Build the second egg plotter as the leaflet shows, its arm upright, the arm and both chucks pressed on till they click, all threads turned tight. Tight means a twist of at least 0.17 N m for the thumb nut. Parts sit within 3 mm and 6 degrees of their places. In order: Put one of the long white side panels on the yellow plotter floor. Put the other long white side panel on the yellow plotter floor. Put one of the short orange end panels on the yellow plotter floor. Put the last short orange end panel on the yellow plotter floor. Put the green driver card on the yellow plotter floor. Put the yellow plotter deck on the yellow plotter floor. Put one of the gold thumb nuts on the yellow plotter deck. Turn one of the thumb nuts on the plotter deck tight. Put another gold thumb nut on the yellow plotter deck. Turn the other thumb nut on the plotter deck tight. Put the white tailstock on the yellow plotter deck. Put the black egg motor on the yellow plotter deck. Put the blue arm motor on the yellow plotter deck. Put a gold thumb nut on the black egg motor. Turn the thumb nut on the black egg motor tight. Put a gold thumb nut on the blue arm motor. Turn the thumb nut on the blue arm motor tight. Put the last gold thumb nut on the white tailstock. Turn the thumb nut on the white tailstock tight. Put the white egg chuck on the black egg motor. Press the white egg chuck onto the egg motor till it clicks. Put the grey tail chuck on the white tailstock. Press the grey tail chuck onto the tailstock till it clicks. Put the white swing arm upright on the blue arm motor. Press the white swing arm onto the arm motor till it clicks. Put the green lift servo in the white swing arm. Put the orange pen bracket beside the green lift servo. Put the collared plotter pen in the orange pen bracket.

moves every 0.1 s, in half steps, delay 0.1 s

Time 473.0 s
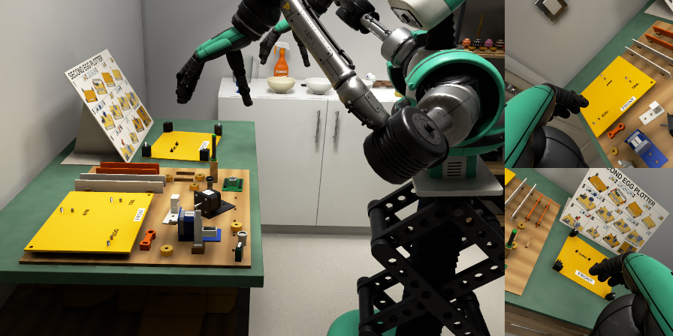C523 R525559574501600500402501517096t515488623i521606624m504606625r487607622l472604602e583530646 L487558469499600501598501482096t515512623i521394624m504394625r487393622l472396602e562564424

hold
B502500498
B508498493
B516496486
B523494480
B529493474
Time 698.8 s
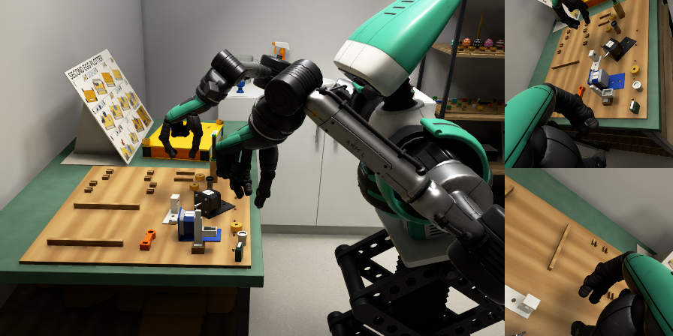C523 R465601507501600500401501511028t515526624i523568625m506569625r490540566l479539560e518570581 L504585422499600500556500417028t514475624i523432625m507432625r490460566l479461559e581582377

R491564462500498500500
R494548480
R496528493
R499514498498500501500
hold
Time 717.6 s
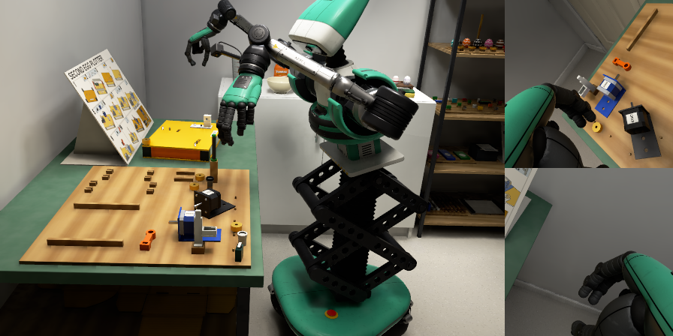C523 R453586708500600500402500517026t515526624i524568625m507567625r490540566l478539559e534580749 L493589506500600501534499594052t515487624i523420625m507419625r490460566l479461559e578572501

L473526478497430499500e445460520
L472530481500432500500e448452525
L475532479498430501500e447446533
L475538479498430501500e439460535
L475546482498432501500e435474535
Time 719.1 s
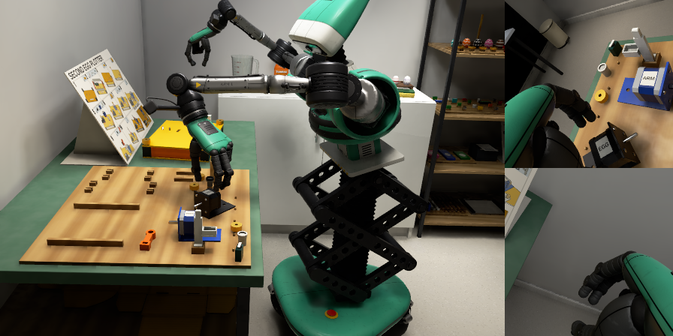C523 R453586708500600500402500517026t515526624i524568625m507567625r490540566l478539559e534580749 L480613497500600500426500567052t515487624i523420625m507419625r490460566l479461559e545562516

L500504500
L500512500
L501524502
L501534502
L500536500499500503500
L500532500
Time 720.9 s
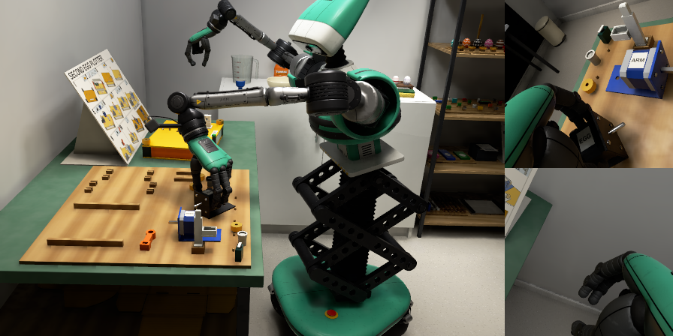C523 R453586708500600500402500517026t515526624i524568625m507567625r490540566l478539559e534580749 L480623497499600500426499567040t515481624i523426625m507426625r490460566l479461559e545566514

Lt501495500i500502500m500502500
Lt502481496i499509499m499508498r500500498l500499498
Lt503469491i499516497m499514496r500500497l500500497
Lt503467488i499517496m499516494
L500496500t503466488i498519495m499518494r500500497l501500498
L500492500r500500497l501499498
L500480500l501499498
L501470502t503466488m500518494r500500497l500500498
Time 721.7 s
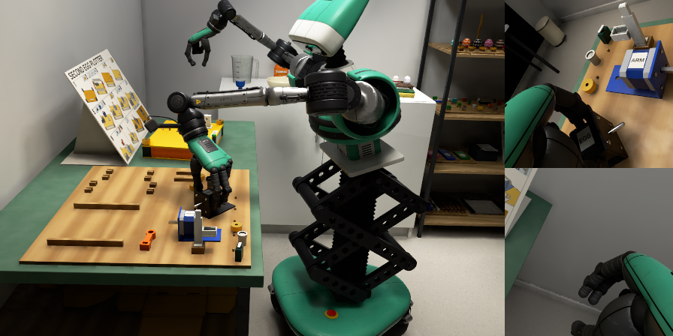C523 R452586708500600500402500517026t515526624i524568625m507567625r490540566l478539559e534580749 L480623497499600500426499567036t515478624i523427625m506427625r490460562l479461556e545566514

L501468502l500500498
L503472501e500486504
L500480500r500499497l500499498
hold
hold
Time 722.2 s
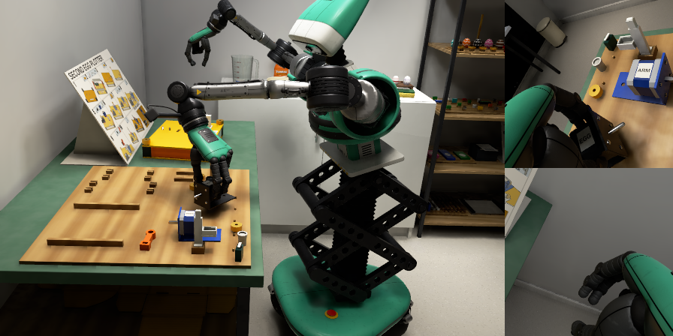C523 R453586708500600500402500517026t515526624i524568625m507567625r490540566l478539559e534580749 L480617497499600500426499567036t515478624i523427625m506427625r490460559l479460553e546563515

hold
L503482501r500499499l500499499
L503462501500502500500
L501430502500508500500e508466511
L501410506500516500500r499498499e510448519
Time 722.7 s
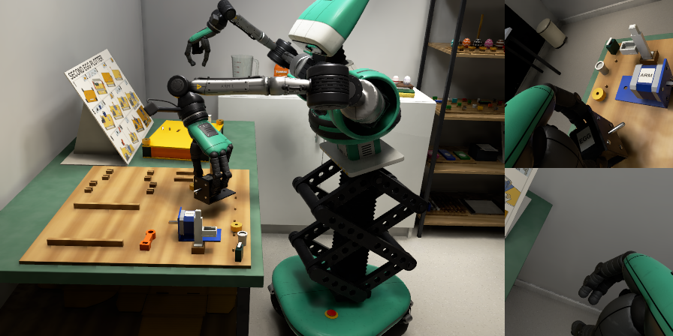C523 R452586708500600500402500517026t515526624i524568625m507567625r490540566l478539559e534580749 L480613497499600500426499568036t515478624i523427625m506427625r490458556l478458551e546562515

L500402518500530500500e518444517
L500410530499540498500e524454512
L496426540499548498500e526464507
L496442548500550500500e526474502
L492456558500550500500e525480500
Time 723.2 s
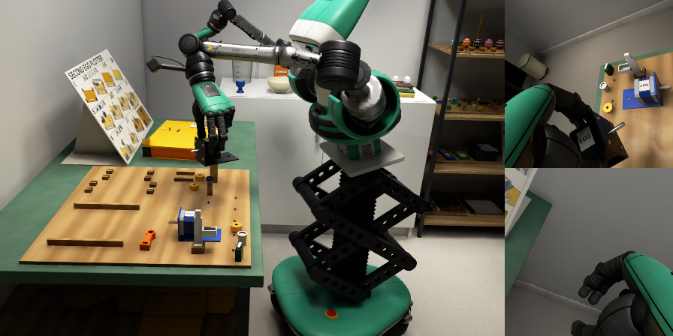C523 R453586708500600500402500517026t515526624i524568625m507567625r490540566l478539559e534580749 L479592504500600500451500587036t515478624i523427625m506427625r490457556l478458551e551551518

L492464566500550500500e522482502
L490472571500550500500e517484502
L489476574502550499500e514486504
L489480578502550499500e509488504
L487484582500550500500e506488506
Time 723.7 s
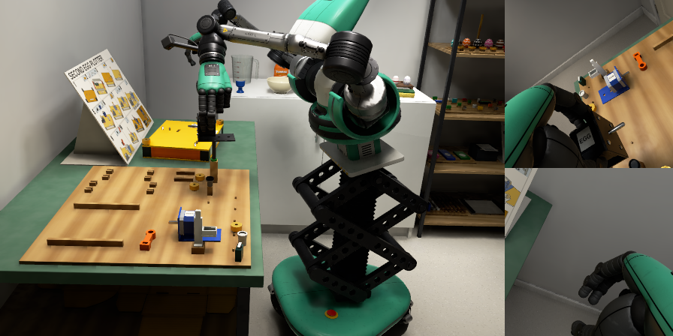C523 R453586708500600500402500517026t515526624i524568625m507567625r490540566l478539559e534580749 L477585521500600500492500600036t515478624i523427625m506427625r490457556l478458551e556546519

L486486584501550502500e502488508
L485488587501550502500e498490510
L486490589500550500500e494492510
L484492590500550500500e492492511
L485496587502548499500e490492512
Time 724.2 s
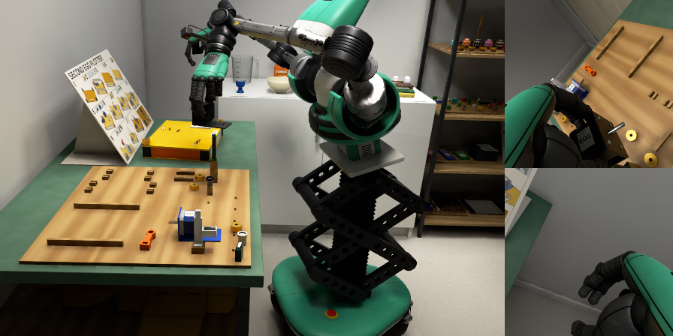C523 R452586708500600500402500517026t515526624i524568625m507567625r490540566l478539559e534581749 L474582542500600499536501593036t515478624i523427625m506427625r490457556l478458551e556544521

L485500587503548501500e488496511
L483500588501550502500e484502508
L485502587501550502500e475512504
L486504584500550500500
L485506583500550500500
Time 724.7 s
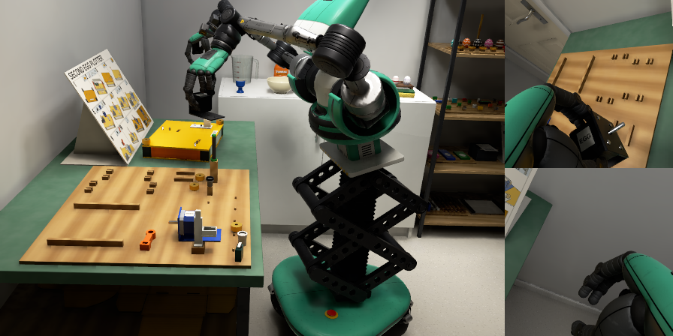C523 R452586708500600500402500517026t515526624i524568625m507567625r490540566l478539559e534581749 L470583565500600500572501570036t515478624i523427625m506427625r490457556l478458551e551543524

L486510580501550502500
L487514577503550501500
L488518572503550501500
L488524567503550501500e482512505
L489532560501550502500
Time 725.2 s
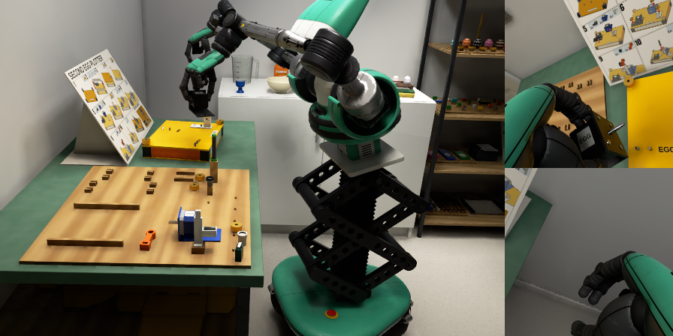C523 R452586708500600500402500517026t515526624i524568625m507567625r490540566l478539559e534580749 L467587584499600500595500533036t515478624i523427625m506427625r490457556l478458551e545546526

L492540554501550502500
L494554544501546502500t502466488
L495566534501542502500
L497572520500530500500e485532490
L498568513502518499500e491524491
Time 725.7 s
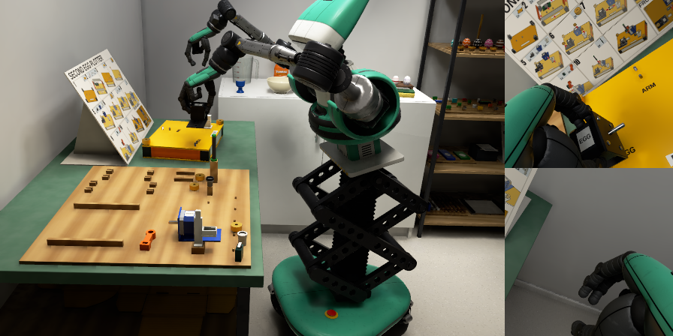C523 R452586708500600500402500517026t515526624i524568625m507567625r490540566l478539559e534581749 L465600596499600500600501493036t514478624i523427625m506427625r490457556l478458551e541553525

L498550505
L501532502
L500510500501500502500
hold
hold
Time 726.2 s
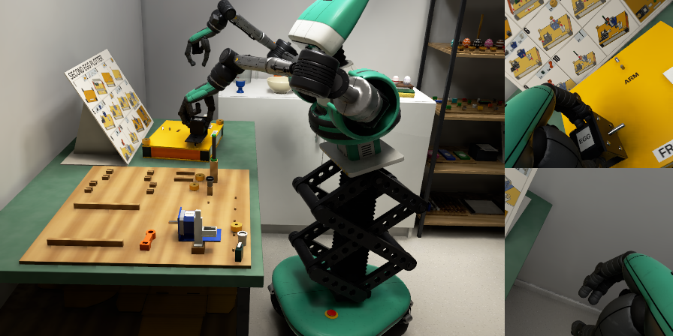C523 R452586708500600500402500517026t515526624i524568625m507567625r490540566l478539559e534581749 L464610598499600501599501488036t514478624i523427625m506427625r490457556l478458551e539557523

hold
L502500499
L504502498499498498500
L504506498499496498500
L502506499
L503506501
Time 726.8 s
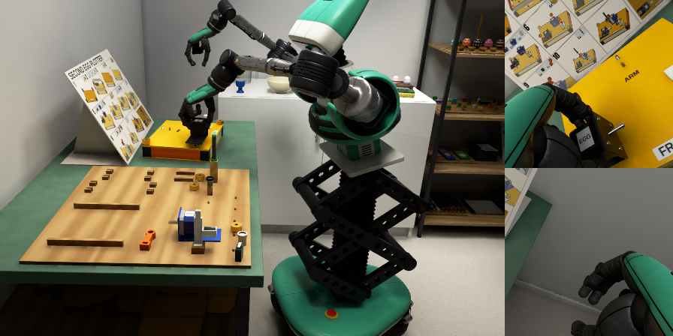C523 R452586708500600500402500517026t515526624i524568625m507567625r490540566l478539559e534581749 L465611597500600501599501489036t514478624i523427625m506427625r490457556l478458551e539557523

L503504501
hold
hold
hold
L501496497
L501492497
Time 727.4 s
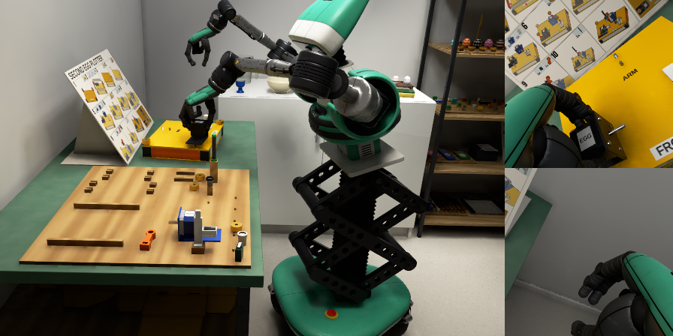C523 R453586708500600500402500517026t515526624i524568625m507567625r490540566l478539559e534581749 L465612597499600501599501489036t514478624i523427625m506427625r490457556l478458551e538557523

L499488498
L500488500
hold
hold
hold
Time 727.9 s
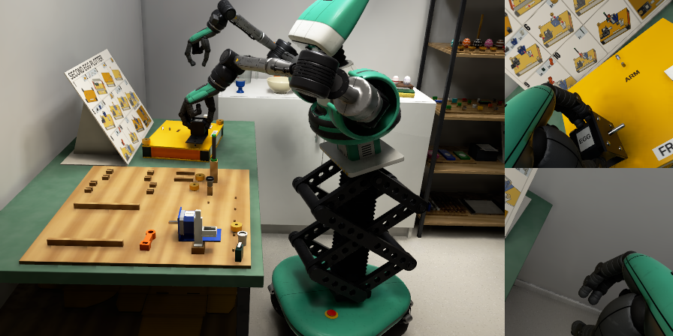C523 R452586708500600500402500517026t515526624i524568625m507567625r490540566l478539559e534581749 L465611597500600501599501490036t514478624i523427625m506427625r490457556l478458551e539557523

L501500502
L501502502t504466488
L501506502
L500506500501500502500
hold
L502498499
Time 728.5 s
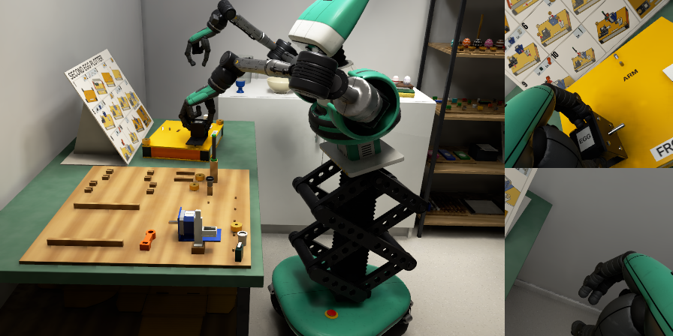C523 R452586708500600500402500517026t515526624i524568625m507567625r490540566l478539559e534581749 L465612597499600501599501490036t514478624i523427625m506427625r490457556l478458551e538557523

hold
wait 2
L500500500
L500504500
L502506499
L503506501
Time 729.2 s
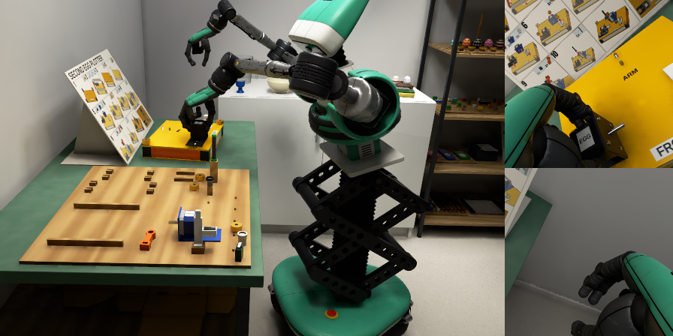C523 R453586708500600500402500517026t515526624i524568625m507567625r490540566l478539559e534581749 L465613597499600501599501490036t514478624i523427625m506427625r490457556l478458551e538558523

hold
hold
L500498500
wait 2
L502500499t502482495i500509498m500510497
Lt499500500i500501500m500501500
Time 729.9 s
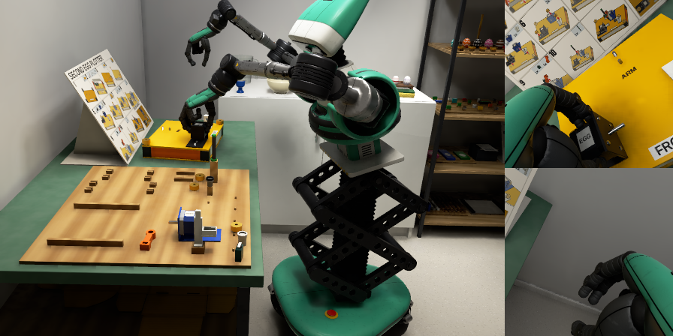C523 R453586708500600500402500517026t515526624i524568625m507567625r490540566l478539559e534581749 L465614597499600501599501490036t514478624i523427625m506427625r490457556l478458551e538558523

Lt500501500i500499500m500499500
Lt500501500i499498500m500498500
Lt500501500i500498500m500498500
Lt500502500i500497500m500498500
Lt500508500i500494500m500494500r500502504l500501503
Lt501506500i500495500m500495500r500501503
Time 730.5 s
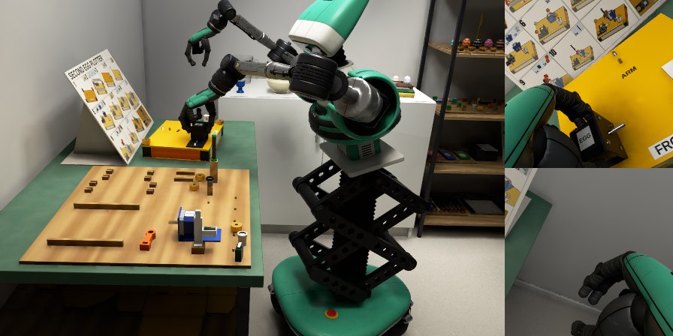C523 R453586708500600500402500517026t515526624i524568625m507567625r490540566l478539559e534581749 L465614597499600501599501490043t514481624i523423625m507423626r490457556l478458551e538558523

Lt501504500i500498500m500498500r500502507l501502506
Lt501500500r500500504l500501504
L500494500r500500504l500500503
L501484502r500500502l500500502
L502466499499498498500r500500502e508482502
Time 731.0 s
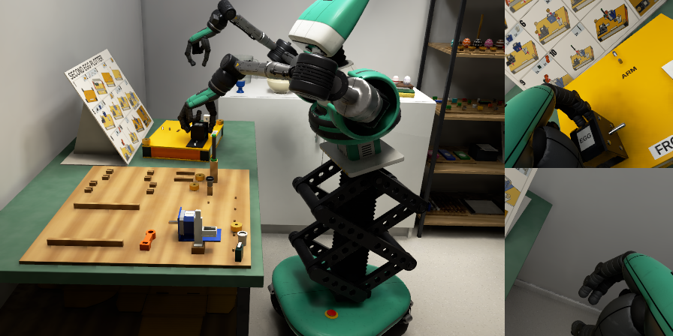C523 R453586708500600500402500517026t515526624i524568625m507567625r490540566l478539559e534581749 L465614597499600501599501490051t515486624i523420625m507420626r490459563l478460557e538558523

L505444497e512474505
L505428488500492500500t500501500m500499500r500500502l501500501e519472501
L504426478500482500500r500501501e519474501
L504436461500472500500l501500501e521478498
L504448444500464500500r500501501e526480493
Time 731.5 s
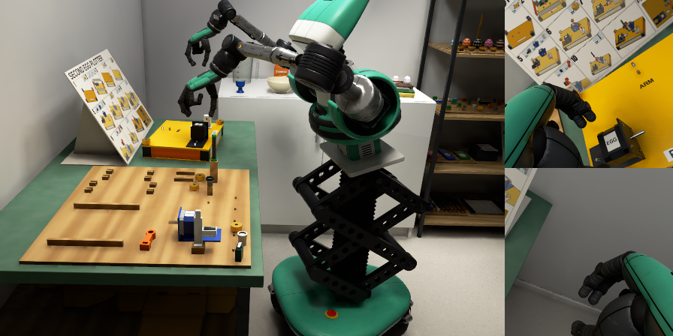C523 R453586708500600500402500517026t515526624i524568625m507567625r490540566l478539559e534581749 L466599594499600501600501498052t515486624i523420625m507420626r490459565l479460559e541553524

L506462426500460500500e532488483
L508472412500460500500e533498478
L508480400499462498500e538502473
L509484393499462498500e540506472
L509486389499462498500e541508471
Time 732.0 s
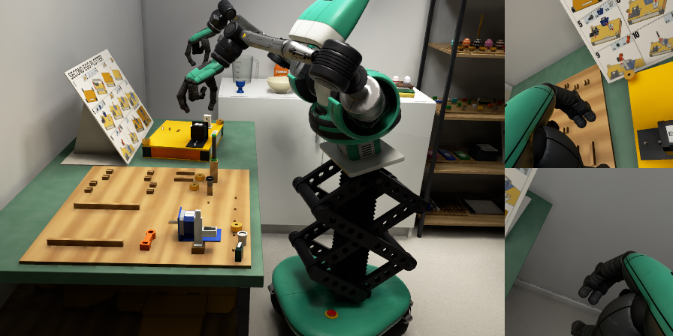C523 R453586708500600500402500517026t515526624i524568625m507567625r490540566l478539559e534581749 L467591573499600501595500531052t515487624i523420625m507419626r490460566l479460559e549551519

L508492387499462498500
L507494385497464499500
L509496384498466501500
L510498386500466500500e533518478
L509500384499466498500e529514482
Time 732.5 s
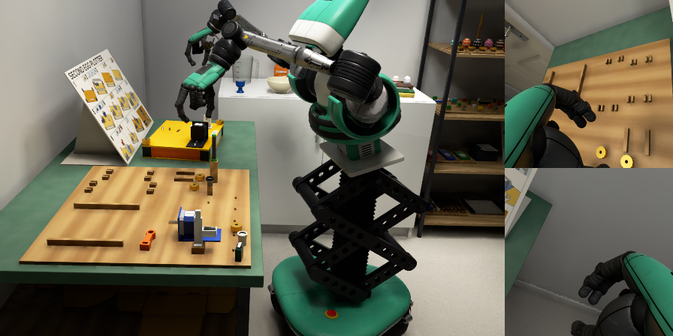C523 R453586708500600500402500517026t515526624i524568625m507567625r490540566l478539559e534580749 L469589545499600501581500559052t515487624i523420625m507419626r490460566l479460559e559555512

L509500384497466499500e524514485
L509502384497466499500e520514487
L510504386500464500500
L508504387500464500500
L507508385497464499500
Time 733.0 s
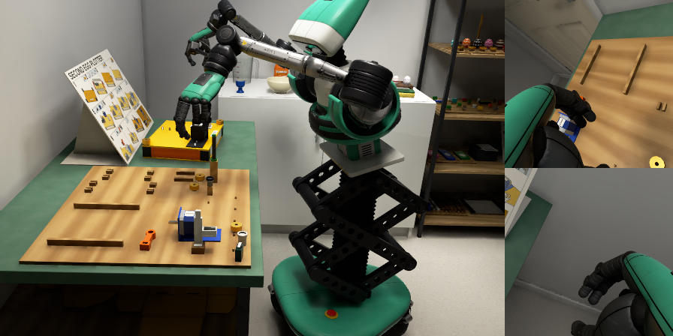C523 R453586708500600500402500517026t515526624i524568625m507567625r490540566l478539559e534581749 L471590516499600501559499581052t515487624i523420625m507419626r490460566l479460559e565559508

L508510387497464499500e503508496
L507514390497462499500e497506499
L506516392498462501500e489504501
L506524400500462500500e481504503
L506530409498460501500
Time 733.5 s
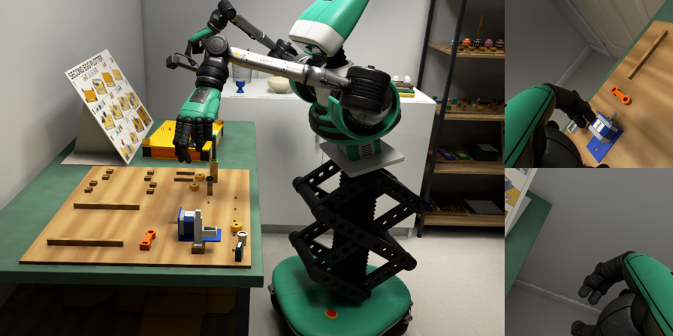C523 R453586708500600500402500517026t515526624i524568625m507567625r490540566l478539559e534581749 L472593488499600501530499595052t515487624i523420625m507419626r490460566l479460559e564562507

L504540423497462499500
L502552440497464499500
L499562460498470501500
L499566476498480501500
L499556489498490501500
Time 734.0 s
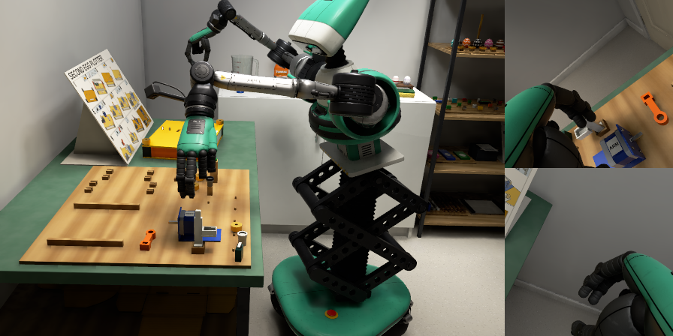C523 R453586708500600500402500517026t515526624i524568625m507567625r490540566l478539559e534580749 L472606472499600501500499600052t515487624i523420625m507419626r490460566l479460559e558565508

L501538497
L501520502500498500500
hold
hold
hold
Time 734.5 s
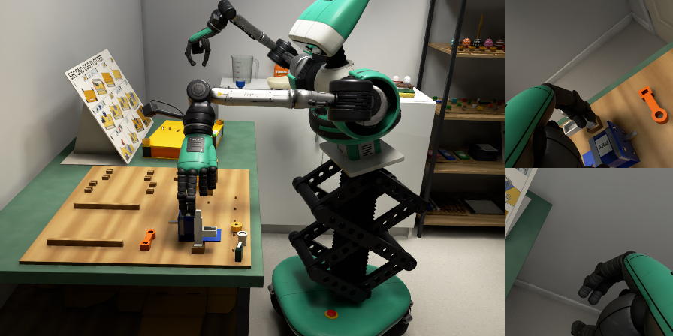C523 R453586708500600500402500517026t515526624i524568625m507567625r490540566l478539559e534580749 L472613471500600500497500600052t515487624i523420625m507419626r490460566l479460559e557568507

L500512500
L500526500
L502540499
L502542499
L503536501
L500524500
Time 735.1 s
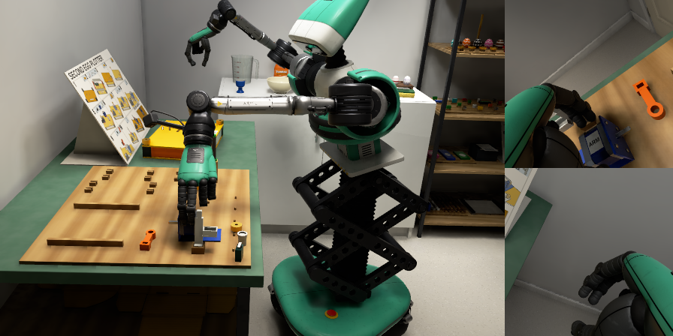C523 R453586708500600500402500517026t515526624i524568625m507567625r490540566l478539559e534580749 L472620471500600500497500600052t515487624i523420625m507419626r490460566l479460559e557570506

hold
L500502500
hold
Lt500495500i501505500m500505500
hold
Lt500495500i500505500m500505500
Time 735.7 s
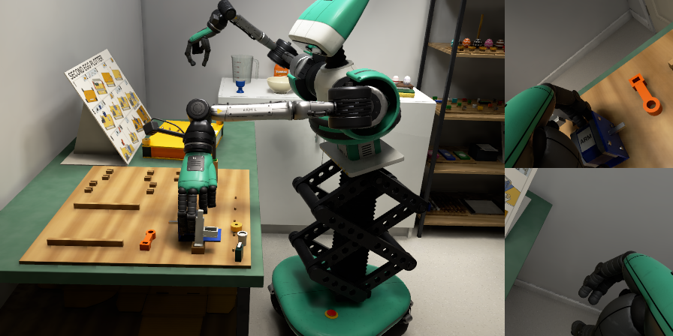C523 R453586708500600500402500517026t515526624i524568625m507567625r490540566l478539559e534580749 L472623471500600500497500600051t515486624i523421625m507420626r490460566l479460559e557571506

Lt500496500i500505500m500505500
Lt500496500i500505500m500505500
Lt500496500i500502500m500506500
Lt500494499i499504499m500503499
Lt501480496i499510498m499509497r500500497l500500498
Lt503468490i498516496m499515494
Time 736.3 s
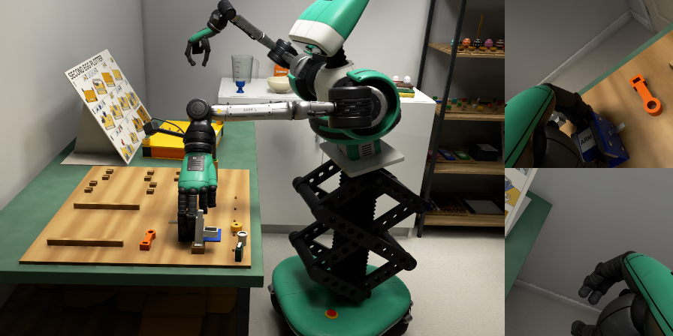C523 R453586708500600500402500517026t515526624i524568625m507567625r490540566l478539559e534580749 L472623471500600500497500600038t515481625i524427625m507427626r490460566l479460559e557571506

Lt503466488i498518495m499517493r500500497l501500497
Lt504465488i498520495m499518493r500500497
L500494500r500500497l501499498
L500486500l500500498
L500474500r500500497l500500498
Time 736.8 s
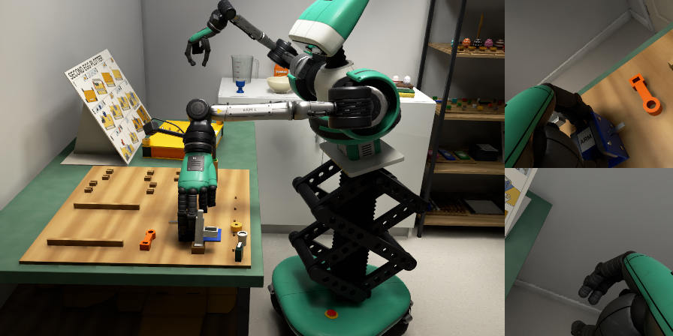C523 R453586708500600500402500517026t515526624i524568625m507567625r490540566l478539559e534580749 L472623471500600501497499600036t515479624i524428626m506428625r490460561l479460555e557571506

L501468502
L501468502r500499497l500499498
L501476502
hold
Lr500499498l500499498
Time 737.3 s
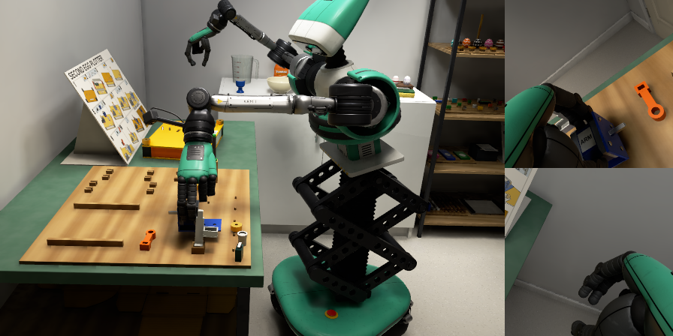C523 R453586708500600500402500517026t515526624i524568625m507567625r490540566l478539559e534580749 L472617471500600500497500600036t515479624i524428626m506428625r490459558l478459553e557570507

hold
hold
L502482499500502500500t503465488r500498499
L503464501500504500500
L503438505500512500500
L503424514500524500500
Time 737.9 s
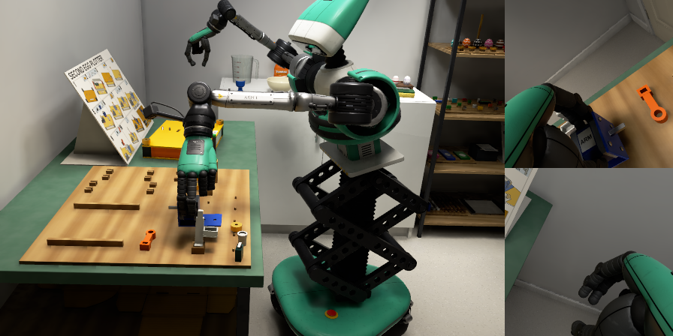C523 R452586708500600500402500517026t515526624i524568625m507567625r490540566l478539559e534580749 L472614471500600500498500600036t515479624i524428626m506428625r490457556l478458551e558569507

L503424523500536500500
L502438533500544500500
L498452544500548500500
L494460553501550502500e530494493
L493468560501550502500
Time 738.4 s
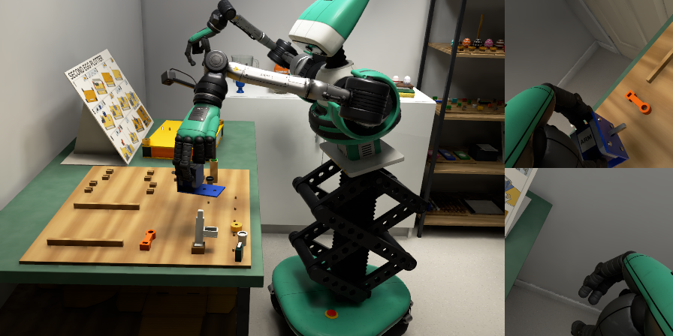C523 R453586708500600500402500517026t515526624i524568625m507567625r490540566l478539559e534580749 L473598479500600500533500594036t515479624i524428626m506428625r490457556l478458551e564567505

L493472567500548500500
L491478573500548500500
L487480577500550500500
L486482580502550499500
L484484585503550501500e503496501
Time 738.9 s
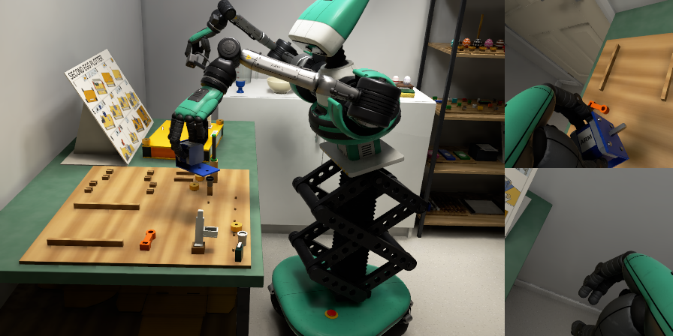C523 R452586708500600500402500517026t515526624i524568625m507567625r490540566l478539559e534580749 L470592496500600499570501572036t515479624i524428626m506428625r490457556l478458551e570567504

L483486588503548501500e499492503
L482488591501550502500e493492504
L482488593500550500500e488488507
L480492594502550499500
L479492597502548499500
